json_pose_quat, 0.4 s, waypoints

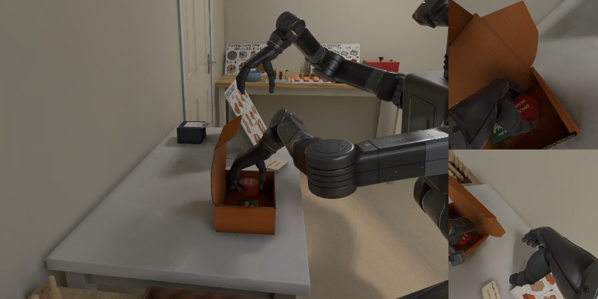R 521 -228 1112, 0 0 -100, 99 17 0, 79, tips 15 0 125, 21 94 126, 4 94 125, -12 94 122, -27 91 108. L 538 -37 860, 0 1 -100, -100 0 0, 52, tips 15 -10 124, 21 -77 125, 4 -77 125, -12 -70 122, -27 -88 109. Base. Camera 492 924 1330, 11 -93 -35, -99 -12 -1
{"right": {"position": [0.521, -0.228, 1.112], "rotation": [0.001, -0.643, -0.765, 0.001], "gripper": 0.079, "thumb": [0.015, 0.000, 0.125], "index": [0.021, 0.094, 0.126], "middle": [0.004, 0.094, 0.125], "ring": [-0.012, 0.094, 0.122], "little": [-0.027, 0.091, 0.108]}, "left": {"position": [0.538, -0.037, 0.860], "rotation": [0.002, -0.707, 0.707, 0.003], "gripper": 0.052, "thumb": [0.015, -0.010, 0.124], "index": [0.021, -0.077, 0.125], "middle": [0.004, -0.077, 0.125], "ring": [-0.012, -0.070, 0.122], "little": [-0.027, -0.088, 0.109]}, "base": [0.000, 0.000, 0.000]}

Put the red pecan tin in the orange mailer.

{"right": {"position": [0.521, -0.228, 1.113], "index": [0.021, 0.093, 0.126], "little": [-0.028, 0.095, 0.107]}, "left": {"position": [0.538, -0.038, 0.829], "rotation": [0.002, -0.707, 0.707, 0.002], "gripper": 0.037, "thumb": [0.016, -0.031, 0.122], "index": [0.021, -0.065, 0.124], "middle": [0.004, -0.068, 0.123], "little": [-0.027, -0.090, 0.109]}}
